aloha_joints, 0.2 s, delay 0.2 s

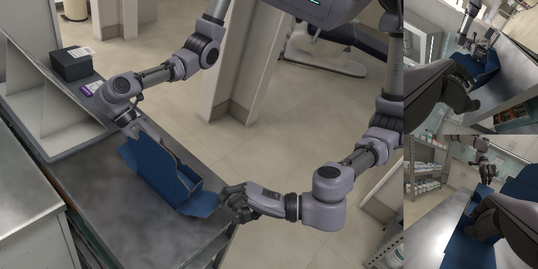R joints 17 -5 75 46 -102 -80, 417 -79 25, -25 21 -94, -2 97 22, 0, tips 16 40 123, 21 53 125, 5 54 125, -12 43 55, -28 40 51. L joints -12 23 106 86 -56 -97, 420 199 74, 51 -35 -79, -14 87 -48, 38, tips 15 -20 124, 23 -73 125, 5 -73 125, -11 -40 66, -27 -38 60. Torso joints 658. Base. Camera 815 372 697, -58 -45 -68, -71 69 15
[-0.210, 0.402, 1.845, 1.509, -0.981, -1.696, 0.39, 0.015, -0.020, 0.124, 0.023, -0.073, 0.125, 0.005, -0.073, 0.125, -0.011, -0.040, 0.066, -0.027, -0.038, 0.060, 0.296, -0.089, 1.307, 0.808, -1.782, -1.389, 0.00, 0.016, 0.040, 0.123, 0.021, 0.053, 0.125, 0.005, 0.054, 0.125, -0.012, 0.043, 0.055, -0.028, 0.040, 0.051, 0.658, 0.000, 0.000, 0.000]

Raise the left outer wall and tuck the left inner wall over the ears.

[-0.196, 0.288, 1.803, 1.522, -1.000, -1.782, 0.39, 0.015, -0.020, 0.124, 0.023, -0.073, 0.125, 0.005, -0.073, 0.125, -0.011, -0.040, 0.066, -0.027, -0.038, 0.060, 0.300, -0.089, 1.271, 0.807, -1.772, -1.395, 0.00, 0.017, 0.052, 0.119, 0.020, 0.044, 0.123, 0.005, 0.047, 0.121, -0.012, 0.043, 0.055, -0.028, 0.040, 0.051, 0.657, 0.000, 0.000, 0.000]
